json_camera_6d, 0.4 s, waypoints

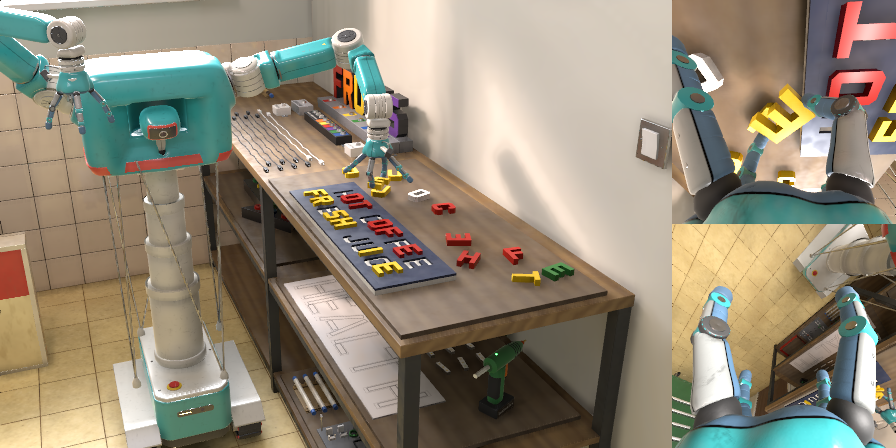R -621 -248 1897, 1 92 40, 94 -15 31, 126, tips 0 -73 123, 72 0 123, 0 72 123, -72 0 123. L 118 -125 2218, 1 92 39, -45 35 -82, 55, tips 0 34 123, 100 0 105, 0 -35 124, -99 0 105. Base. Camera 844, -2 -92 -40
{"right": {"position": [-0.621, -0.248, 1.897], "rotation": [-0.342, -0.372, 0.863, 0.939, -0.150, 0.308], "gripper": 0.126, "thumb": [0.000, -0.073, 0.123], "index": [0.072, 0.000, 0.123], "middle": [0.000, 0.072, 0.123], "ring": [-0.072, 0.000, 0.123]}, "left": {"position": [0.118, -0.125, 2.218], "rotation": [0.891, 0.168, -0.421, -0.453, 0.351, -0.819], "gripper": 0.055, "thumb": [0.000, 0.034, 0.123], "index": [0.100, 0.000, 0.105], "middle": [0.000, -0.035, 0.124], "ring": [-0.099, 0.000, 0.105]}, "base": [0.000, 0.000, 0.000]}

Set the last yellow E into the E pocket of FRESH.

{"right": {"position": [-0.621, -0.248, 1.897], "rotation": [-0.342, -0.371, 0.863, 0.939, -0.150, 0.308], "gripper": 0.126, "thumb": [0.000, -0.073, 0.123], "index": [0.072, 0.000, 0.123], "middle": [0.000, 0.072, 0.123], "ring": [-0.072, 0.000, 0.123]}, "left": {"position": [0.025, -0.094, 2.146], "rotation": [0.573, 0.314, -0.757, -0.819, 0.237, -0.522], "gripper": 0.041, "thumb": [0.000, 0.025, 0.121], "index": [0.100, 0.000, 0.105], "middle": [0.000, -0.020, 0.120], "ring": [-0.101, 0.000, 0.104]}, "base": [0.000, 0.000, 0.000]}
